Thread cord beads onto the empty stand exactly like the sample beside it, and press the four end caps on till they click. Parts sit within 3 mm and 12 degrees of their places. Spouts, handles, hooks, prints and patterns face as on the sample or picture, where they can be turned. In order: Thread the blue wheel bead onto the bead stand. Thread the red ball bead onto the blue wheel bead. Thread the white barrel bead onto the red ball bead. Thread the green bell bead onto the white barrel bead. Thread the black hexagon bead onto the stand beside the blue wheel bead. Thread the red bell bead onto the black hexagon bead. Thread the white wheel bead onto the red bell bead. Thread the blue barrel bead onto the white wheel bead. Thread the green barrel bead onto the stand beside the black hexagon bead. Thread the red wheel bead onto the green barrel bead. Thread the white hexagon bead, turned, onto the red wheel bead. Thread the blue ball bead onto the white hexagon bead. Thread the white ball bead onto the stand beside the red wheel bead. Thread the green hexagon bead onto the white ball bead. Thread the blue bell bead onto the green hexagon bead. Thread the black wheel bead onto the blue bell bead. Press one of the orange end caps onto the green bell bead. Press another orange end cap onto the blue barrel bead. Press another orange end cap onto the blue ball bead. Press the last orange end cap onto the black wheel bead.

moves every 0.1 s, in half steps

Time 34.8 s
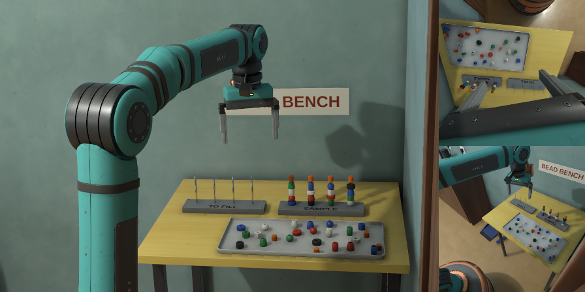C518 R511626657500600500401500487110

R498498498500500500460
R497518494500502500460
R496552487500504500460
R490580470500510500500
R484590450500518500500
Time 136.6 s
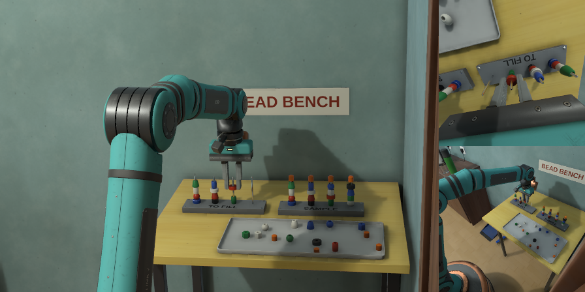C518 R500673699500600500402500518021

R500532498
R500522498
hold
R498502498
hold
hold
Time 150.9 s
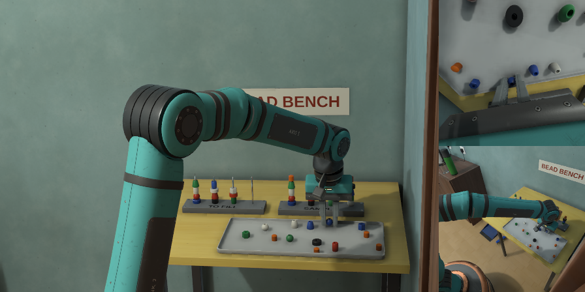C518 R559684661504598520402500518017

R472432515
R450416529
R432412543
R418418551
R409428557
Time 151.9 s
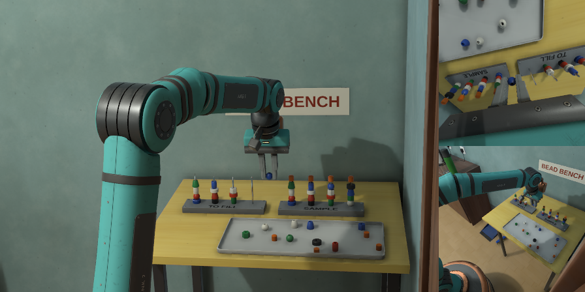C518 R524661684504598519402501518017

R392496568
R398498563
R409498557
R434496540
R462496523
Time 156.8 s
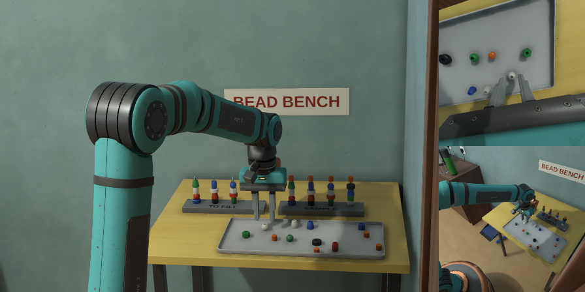C518 R519680660500600500402500518027

R500510500
R500520498
R498522498
R498522498
R498518498
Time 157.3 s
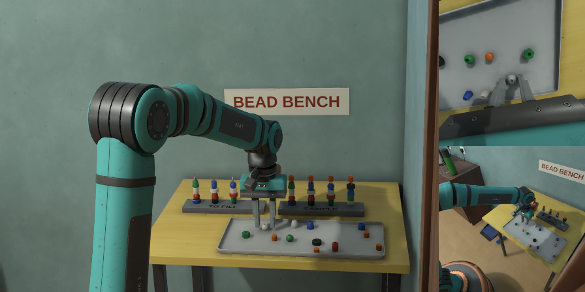C518 R519685660500600500402500518027

R500512498
R500506498
hold
hold
R498498498500500500495
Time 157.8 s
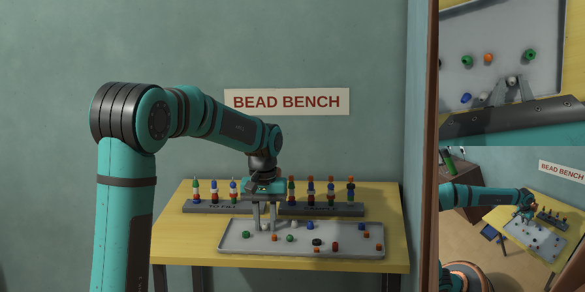C518 R519686660500600500402500518027

hold
R498498498500500500495
hold
R500496498500500500495
hold
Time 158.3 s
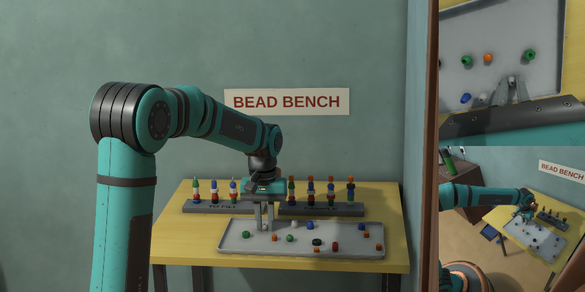C518 R519686660500600500402500518017

hold
R498498498
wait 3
R500492498
R498484498
R497464507
R495444517
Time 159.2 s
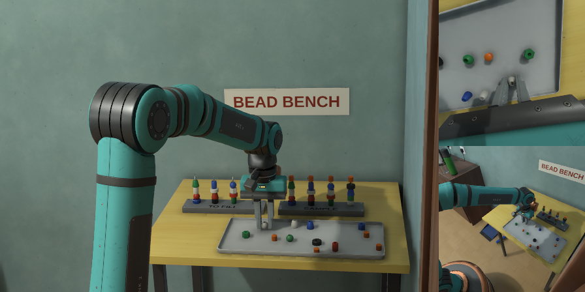C518 R518684661500600500402500518017

R493428540
R489420559
R486422576
R484426587
R481438595
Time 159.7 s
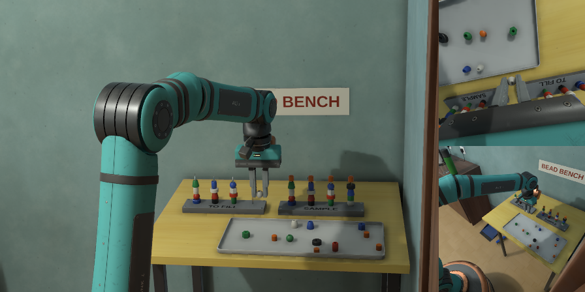C518 R516667675500600500402500518017

R482452599
R481472595
R485486582
R488494557
R494496532
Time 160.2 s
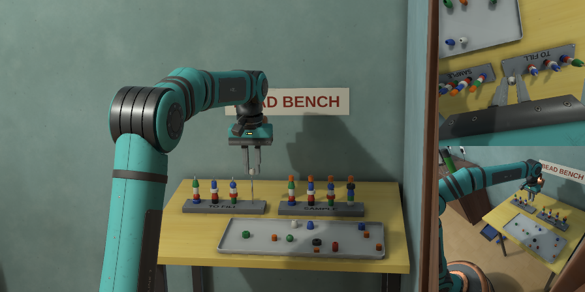C518 R513661694500600500402500518017

R496496511
hold
hold
hold
R498504500
R498510500
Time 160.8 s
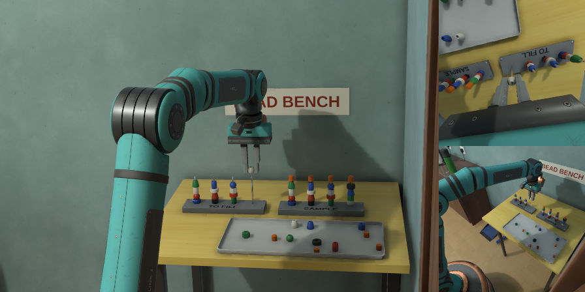C518 R513661697500600500402500518017

R498516500
R498516498
R498518498
R498522498
R498534498
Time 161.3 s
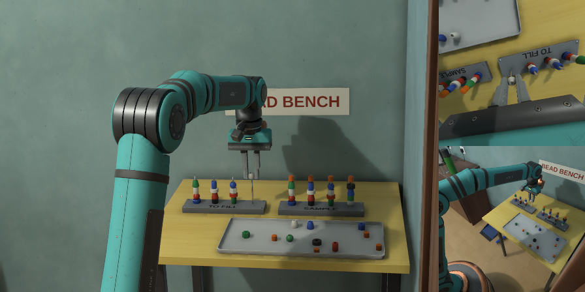C518 R512666697500600500402500518017

R500546498
R498556498
R497558496
R498550498
R498542498
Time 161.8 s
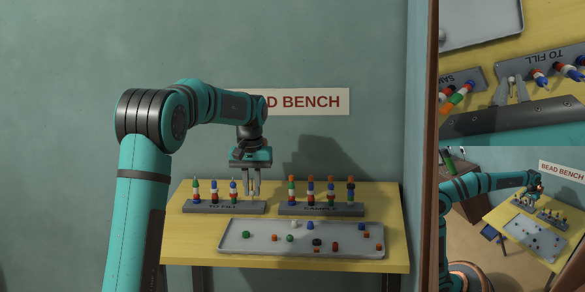C518 R512679697500600500402500518017

R500530498
R498520498
R500508498
hold
hold
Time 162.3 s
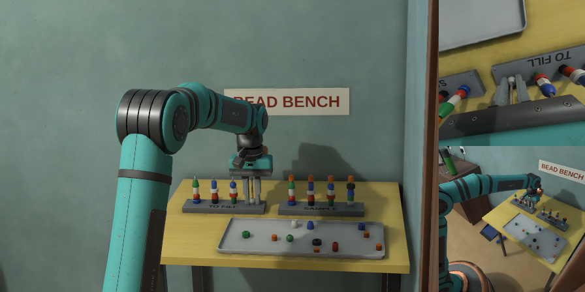C518 R512683697500600500402500518017

R498498498500500500511
hold
hold
hold
R500492498
R500484498500498500500
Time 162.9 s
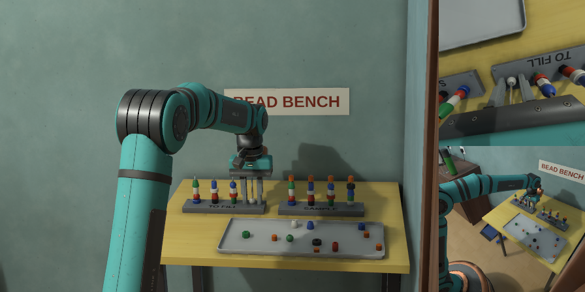C518 R512683697500600500402500518028

R499478492
R496474480500498500500
R492480457500496500500
R489486427500494500500
R485492401500492500500
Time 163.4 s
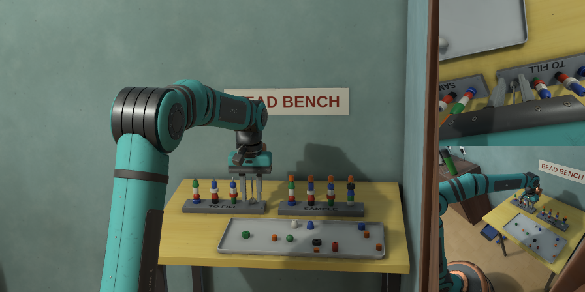C518 R511680690500600500401500516028

R484494385500492500500
R484496377500490500500
R484498377500490500500
R482498381500490500500
R483498391500492500500
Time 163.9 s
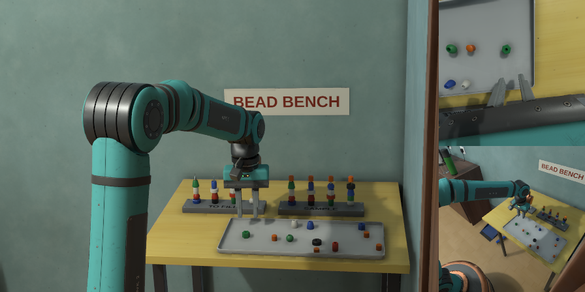C518 R508679663500600500400500508028

R487496415500494500500
R492496444498496500500
R496498472
hold
hold
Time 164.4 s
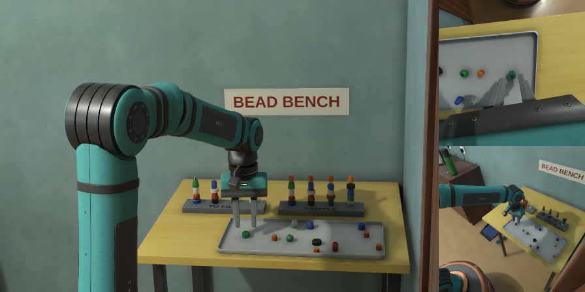C518 R506679651500600500400500505028

R498496496
hold
hold
R498504498502496500500
R498510498502494500500
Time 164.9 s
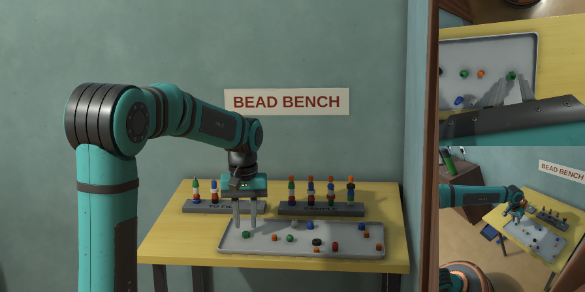C518 R506680651500600500400500504028

R498518498
R500522498
R500524498
R500520498
R498512498
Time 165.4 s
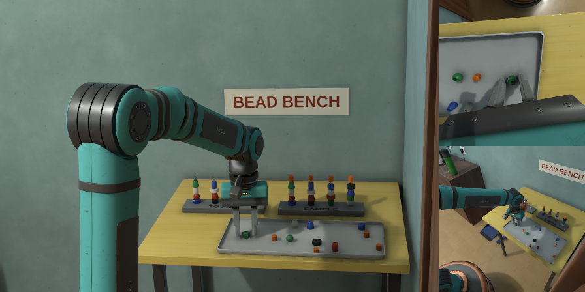C518 R506685651500600500400500502028

R498506500
R498502498
hold
R500498498500500498495
hold
